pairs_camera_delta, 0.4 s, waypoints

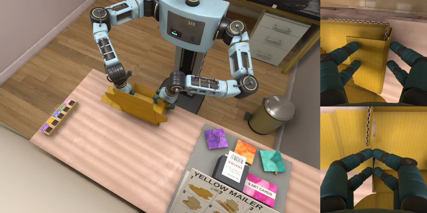R -181 -50 989, 2 43 90, 92 35 -19, 0, tips 19 -8 129, 19 5 128, -19 7 129, -19 -8 130. L 16 -21 961, -24 37 90, 88 47 5, 48, tips 19 34 131, 19 -31 130, -19 -32 131, -19 33 131. Base. Camera 911, 0 -48 -88

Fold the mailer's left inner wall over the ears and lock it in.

R: position x=+0 y=+1 z=+0 rotation rx=+0.2 ry=-0.1 rz=+0.1 grip=+39 thumb thumb_x=+0 thumb_y=-20 thumb_z=+2 index index_x=+0 index_y=+23 index_z=+3 middle middle_x=+0 middle_y=+20 middle_z=+2 ring ring_x=+0 ring_y=-19 ring_z=+2 | L: position x=+0 y=+1 z=+1 rotation rx=-0.1 ry=+0.7 rz=-0.2 grip=+10 thumb thumb_x=+0 thumb_y=+2 thumb_z=+0 index index_x=+0 index_y=-7 index_z=+1 middle middle_x=+0 middle_y=-6 middle_z=+1 ring ring_x=+0 ring_y=+3 ring_z=+0 | base forward=+0 left=+0 turn_left=+0.0
